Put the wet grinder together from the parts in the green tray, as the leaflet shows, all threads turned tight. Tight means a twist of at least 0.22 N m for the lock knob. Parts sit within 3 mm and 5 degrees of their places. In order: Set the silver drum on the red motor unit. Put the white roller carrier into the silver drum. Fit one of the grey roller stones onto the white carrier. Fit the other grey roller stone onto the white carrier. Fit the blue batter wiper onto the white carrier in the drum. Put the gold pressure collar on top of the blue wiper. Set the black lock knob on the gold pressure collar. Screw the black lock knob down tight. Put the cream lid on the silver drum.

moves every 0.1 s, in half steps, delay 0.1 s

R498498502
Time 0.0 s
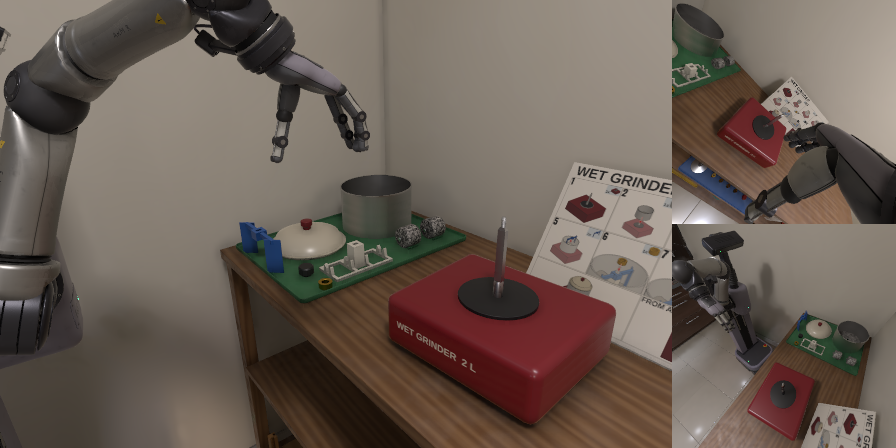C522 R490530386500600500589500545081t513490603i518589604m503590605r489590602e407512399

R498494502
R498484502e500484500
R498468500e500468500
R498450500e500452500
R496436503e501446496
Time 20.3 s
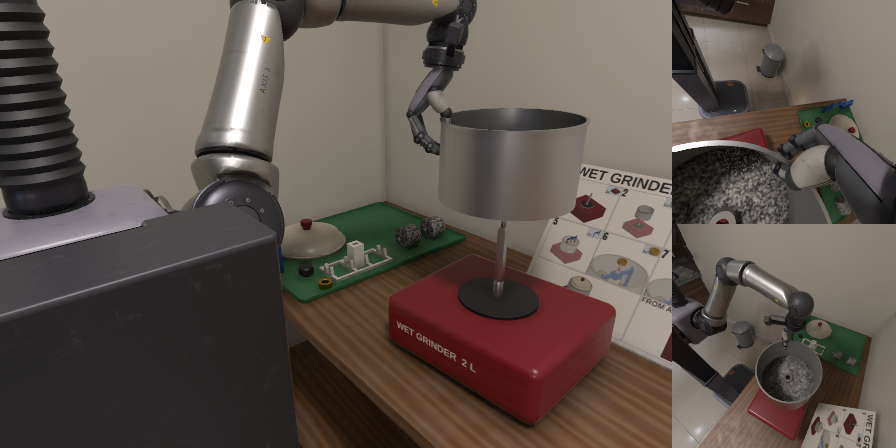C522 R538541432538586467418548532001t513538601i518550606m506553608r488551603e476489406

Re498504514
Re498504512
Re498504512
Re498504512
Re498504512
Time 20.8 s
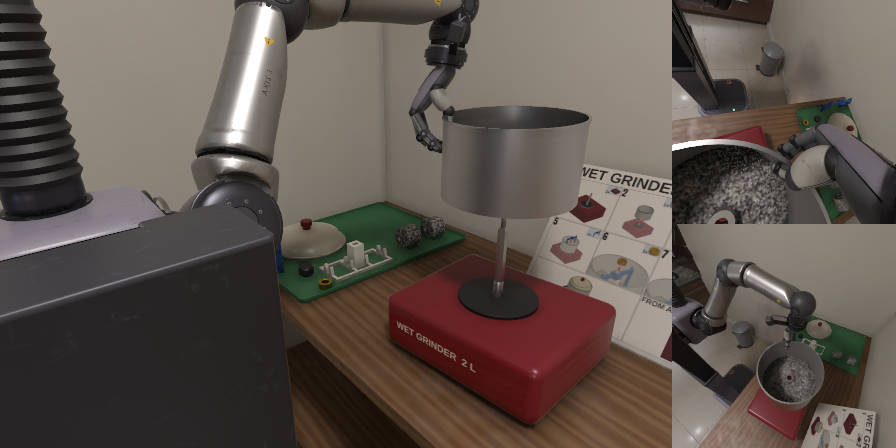C522 R539541433539586468419548532001t513538601i518550606m506553608r488551603e477490406

Re498504512
R489490489e493498511
R485496478e485494506
R479502466498500486500e476490501
R479504460e474488499
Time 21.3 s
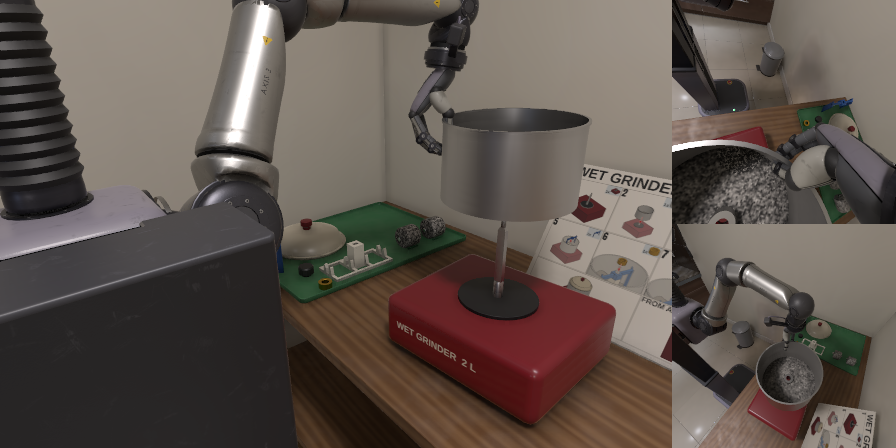C522 R539542432539586468419548532001t513538601i518550606m506553608r488551603e477489406

R479508466498500488500e478492503
R485514478e487498510
R491520491e494506517
R494524499e496508519
R494524499e497510521
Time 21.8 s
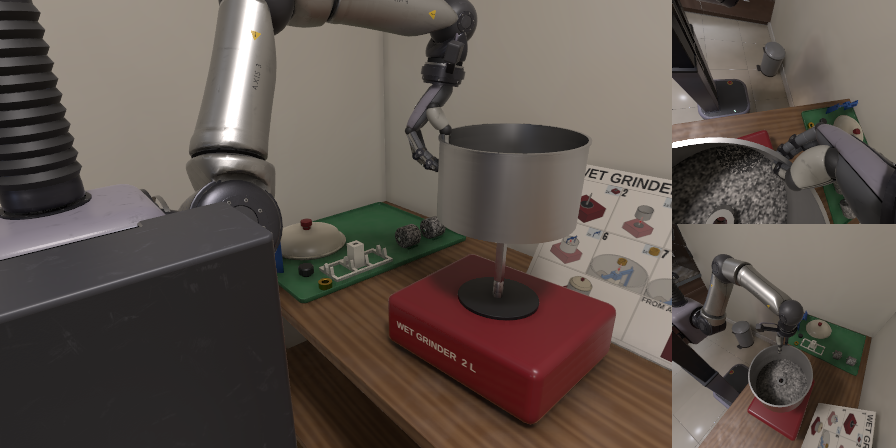C522 R537547427538587469419548533001t513538601i518550606m506553607r488550603e473487404

R492522497e496510519
R492530497498500486500e497512521
R492542497e501514524
R492558499e506518527
R494568497e510522531
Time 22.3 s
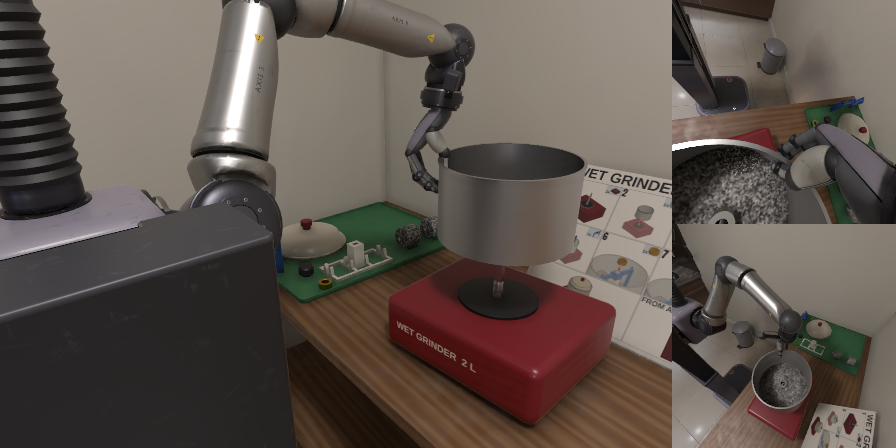C522 R537557427539587469419548533001t513538601i518550606m506553607r488551603e474489406

R492572497e512524531
R492574497e514526532
R492566497e514526530
R494554497e514524528
R494540497e509522525
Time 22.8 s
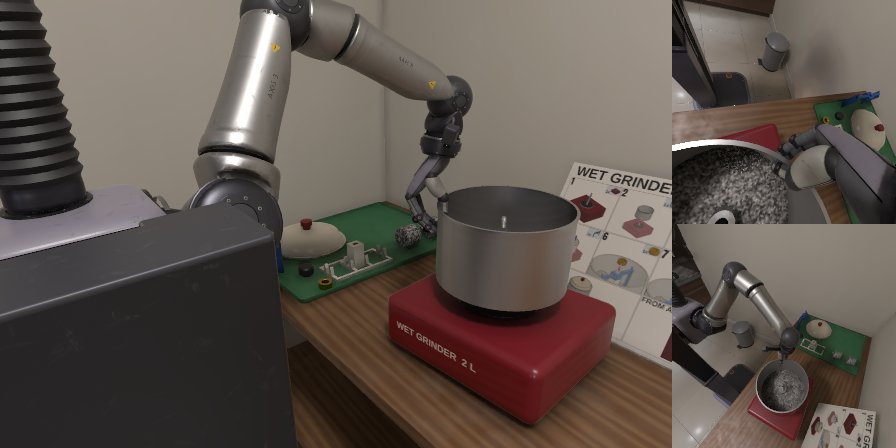C522 R537575427539587469419548533001t513538601i518550606m506553607r488551603e478492410

R492530497e507520523
R492518497e503518520
R492504497e498514516
Re496512515
Re494510513
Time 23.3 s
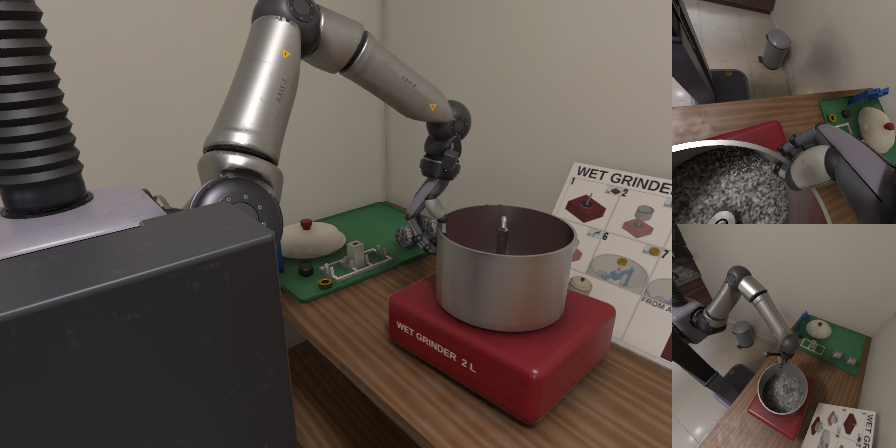C522 R537583427539587469419548533001t513538601i518550606m506553607r488551603e481495412

Re494508513
Re493508511
Re495508511
Re495508511
R496494497502500500500t504523487i498480491m499485494r501494498e495508511
Rt501508497i499493498m499495499r501498499
Rt500499500i500501500m500501500r500501500
Rt500498500i499503500m500503500r500503500
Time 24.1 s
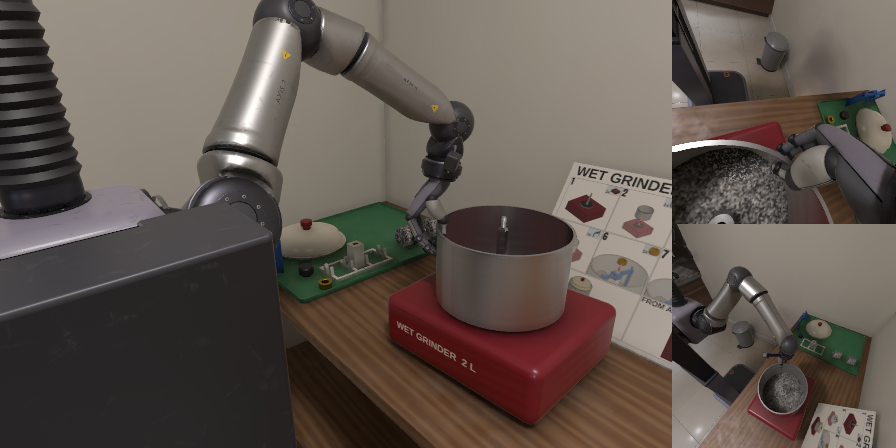C522 R536583427537588470418546533001t513538602i519550606m505553608r489551603e481495413

Rt500497500i499503500m501504500r500504500
Rt500496500i499504500m501504500r500504500
Rt500484502i499511499m500509499r500509499
Rt500470502i500518499m499514498r501512500
Rt500476502m498513498r501515499
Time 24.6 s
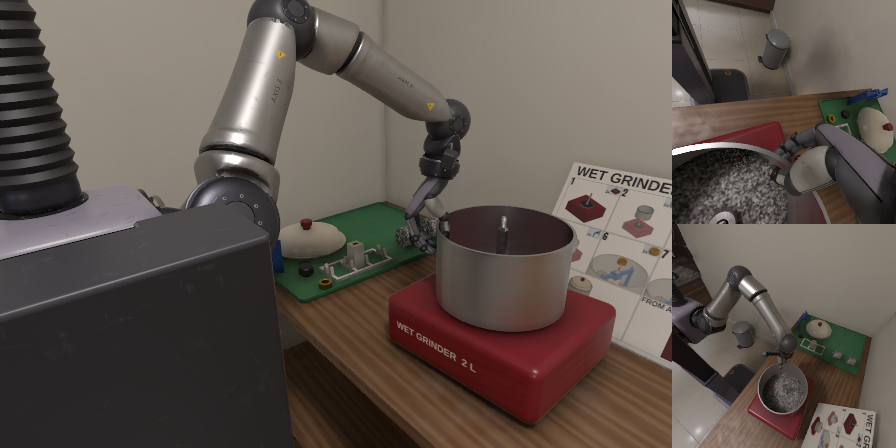C522 R536583426539587470419548533019t512528603i518558606m506561607r489559603e480496414

Rm498508499
Rt500496500i500503500r500506499
hold
R498494498
R498468498
R496436503
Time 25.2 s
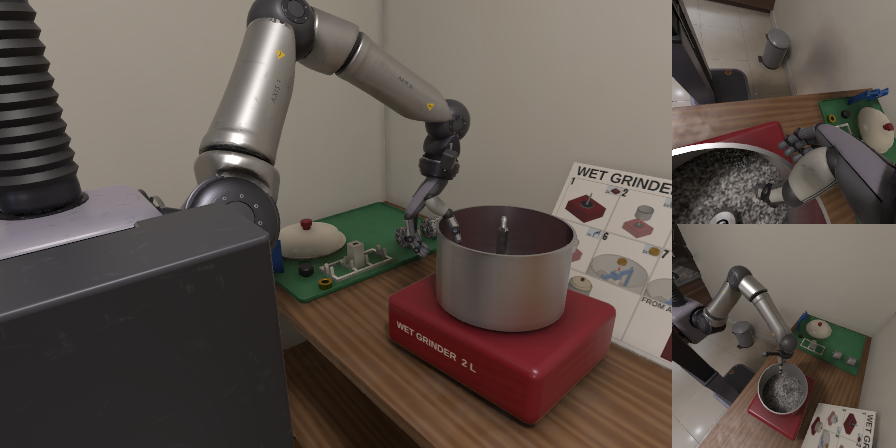C522 R536583426539587470419548533050t512508604i518571606m504571606r489571602e480496414

R490406515502504502500
R482400535505508505500e478484487
R472438566507514509500e490500503
R462492594512520513500e505518522
R454536611514524514500e516530530
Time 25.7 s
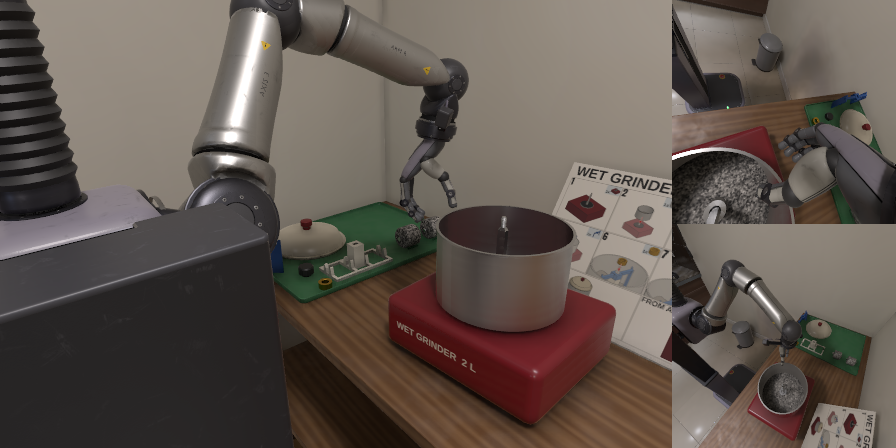C522 R534567432536588470419546537050t512508604i518571606m504571606r489571602e475492411

R453556615516524516500e519534534
R451562614518524514500e519538534
R452566611520524513500e519540534
R452568611520524512500e519544534
R452568611520524512500e521546534
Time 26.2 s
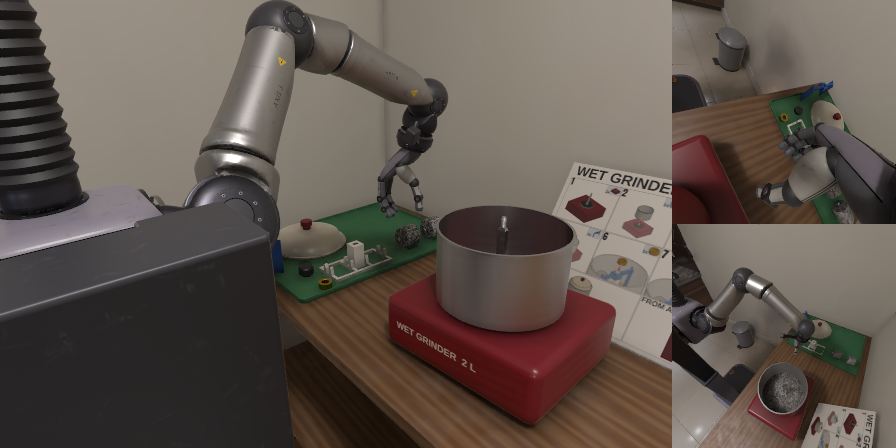C522 R524577456522594475423532555050t512508604i518571606m504571606r489571602e479499418

R452570611520524512500e519550534
R452570611522524511500e519556536
R452570611522524511500e519562536
R454568611522524511500e517568534
R454568611520524512500
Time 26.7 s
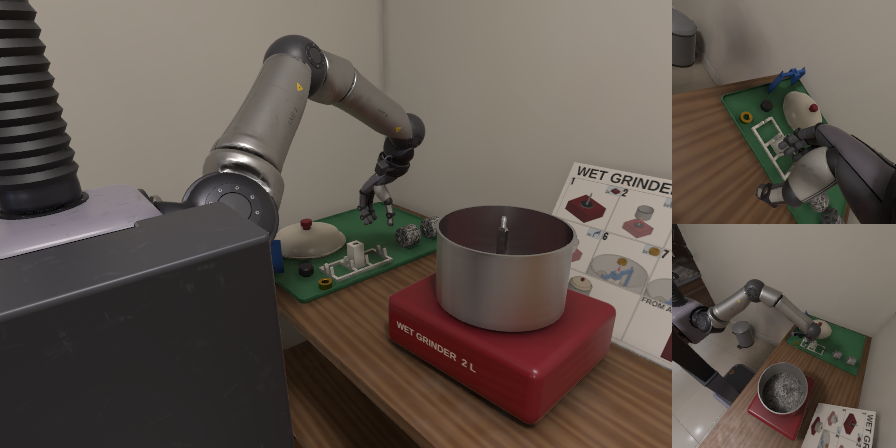C522 R515591478511598485431519570050t512508604i518571606m504571606r489571602e482510425

R456566607520522512500
R460560596517520510500
R468548577517518508500
R480530547
R489514522
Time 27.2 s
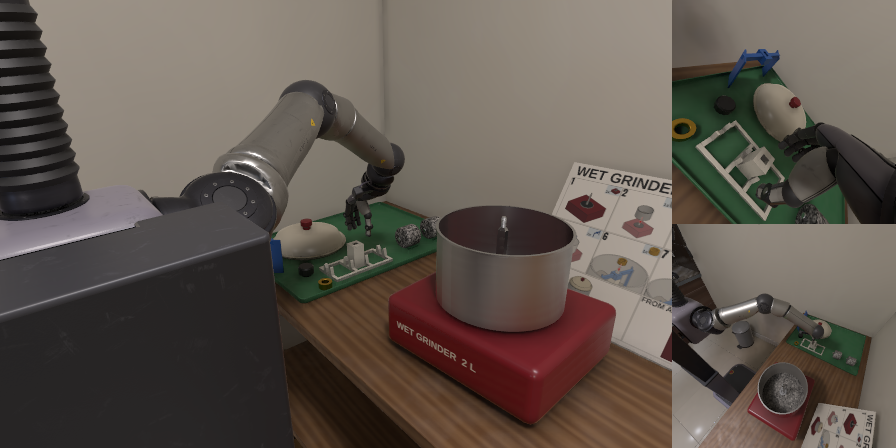C522 R505605502502600496442504581050t512508604i518571606m504571606r489572602e485526432

hold
hold
hold
R494522497500500502500
R487544494500498502500
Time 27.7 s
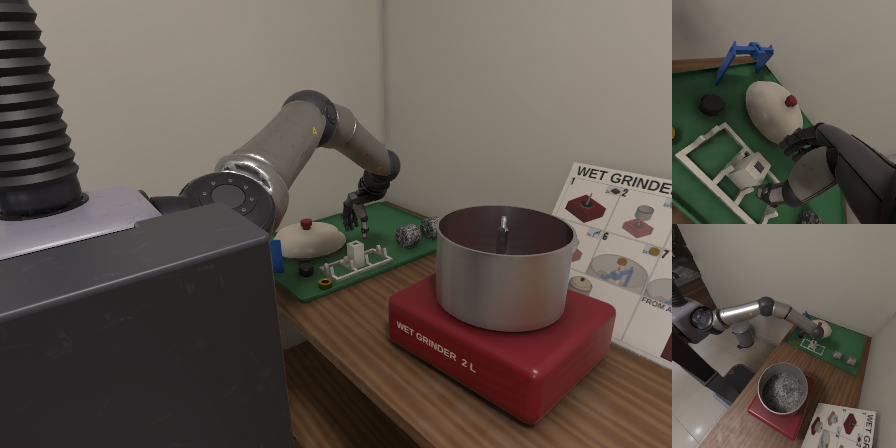C522 R504608506500600500445500584050t512508604i518571606m504571606r489571602e485529433

R487556494
R491548495
R497530496
hold
R498502498
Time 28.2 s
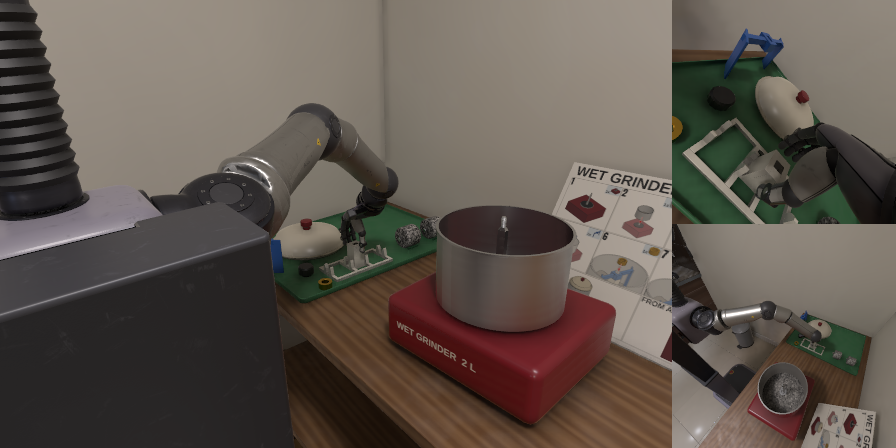C522 R502618506499600500444500583050t512508604i518571606m504571606r489571602e486534434

hold
hold
hold
Rt500510500i500493499m500491499r500491500
Rt500513500i500489499m500488499r500488500
Rt500513500i500488500m500487500r500488500
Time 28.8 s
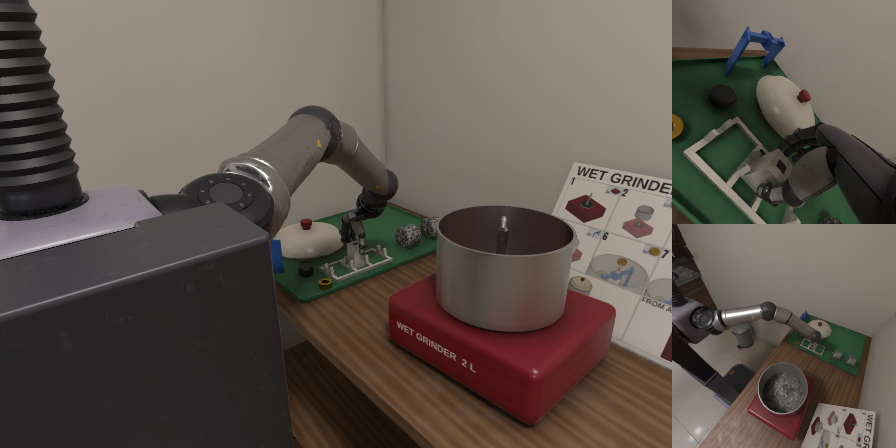C522 R502618506499600500444500583043t512512605i518568605m504567605r489568602e486535434

Rt501503500i500498500m500499500r500495500
Rt502513497i499495499m500499499
Rt503527490i499487496m500496497
Rt504536483i499481494m500491496
Rt504531485i500480494m500490497
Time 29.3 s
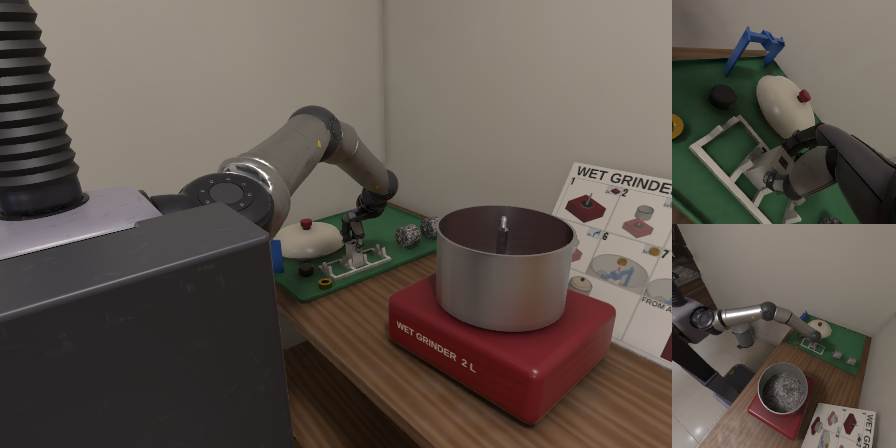C522 R502618506499600500444500583026t513523604i517561605m504561605r489560602e486535434

R501482496t504533484i500476492m500486496r500495500e494490499
R503452494500502500500i500475492m500485496e489464493
R508420483500508500500t503531485i499476492e488432487
R520394465500518500500t503529487i498478493m500487496e488402473
R533386443500526500500t503526489i498482494m500488496e487386459
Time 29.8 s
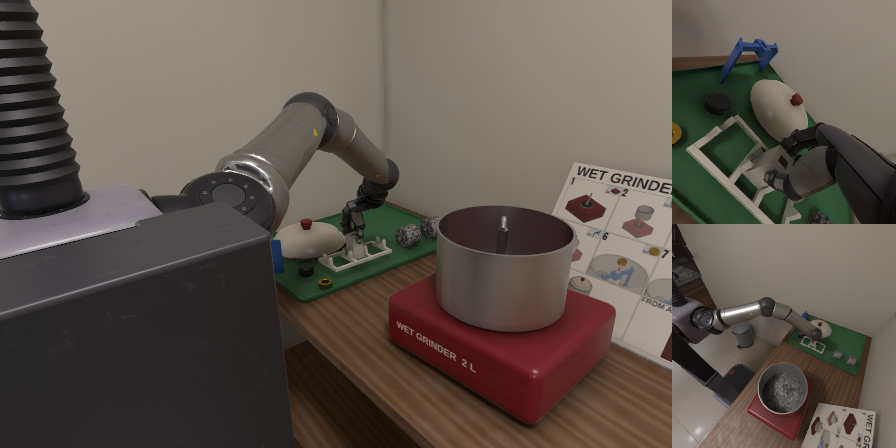C522 R503610505499600500446500584024t513524604i519560605m504561605r489555602e485529433

R545388427500534500500t502522492i498484496m500489497e485384450
R552394418500538500500t502520493i499486496m500490497e482392444
R555398416500542500500t502518494m500491497e478404442
R555398416500542500500t502517494m501492497
R555398416498542500500t501517495i500488497m501493498
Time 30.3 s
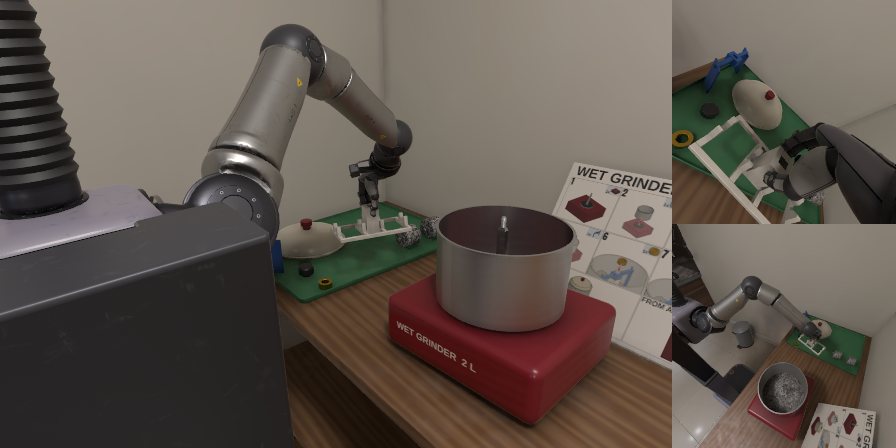C522 R513587489499600501470499595025t513523604i517560605m503560605r489555602e481506422

R555398414498540500500
R553400414498540500500t501519494i500488497m500493498
R553400416498542500500e454456456
R553400416498542500500e453464462
R557406412498544498500t502522492i499486496m500492497e455472468
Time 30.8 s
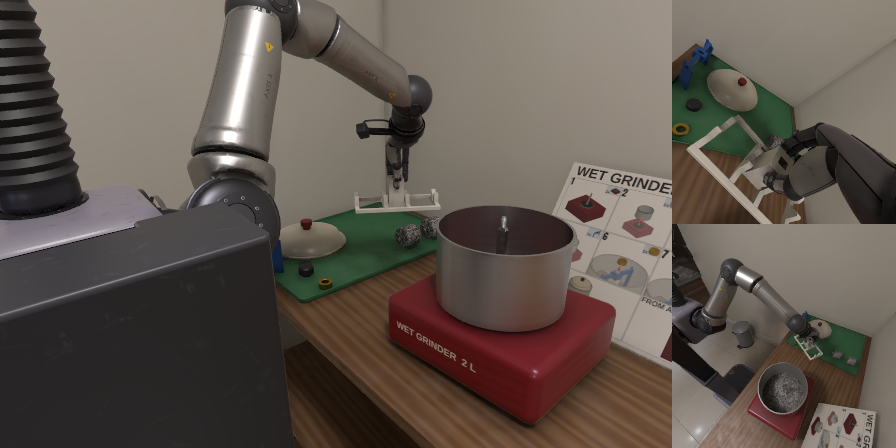C522 R523568473499600501497499600025t513522604i518559605m504560605r489555602e474491410

R560418405498546498500e464476471
R565436397498550500500t502524492i499484496m500490497r500498500e473482475
R570456390500554500500t502524491e483488482
R574476387500558500500
R576490385498558498500t502523492
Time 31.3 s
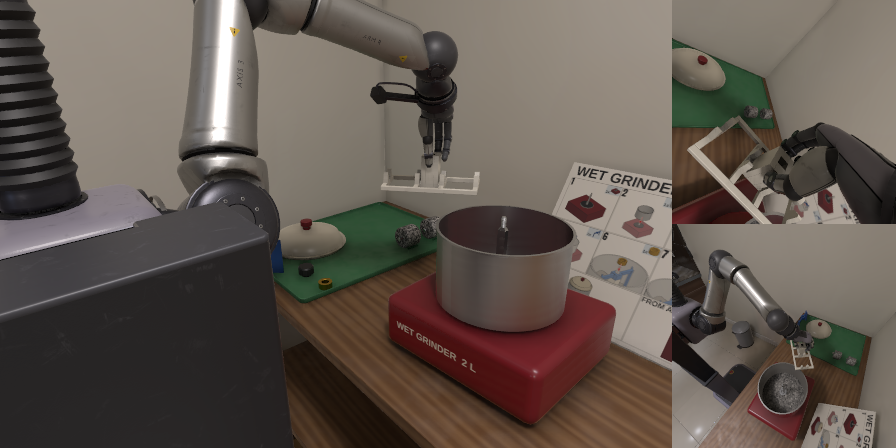C522 R539552450499600501536500593024t513522604i518559605m504559605r489553602e467486404

R576498385498558500500t502521493i500486496m500491497e510502501
R575500383498558500500t502519494i500487497m500492498e517504506
R568500392500554500500t502518495i499488497e521506509
R558500406498546498500t502517495i499489497
R541500432498534498500t501516496m500493498
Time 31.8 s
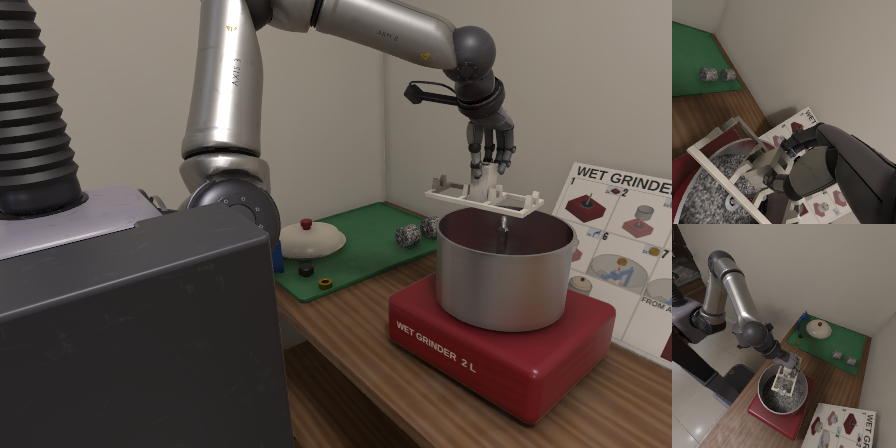C522 R555551426499600501571500570025t513522604i518559605m503559605r489553602e469486403

R523500463t501515496i500490498m500494498
Rt501515496i500491498
hold
hold
hold
hold
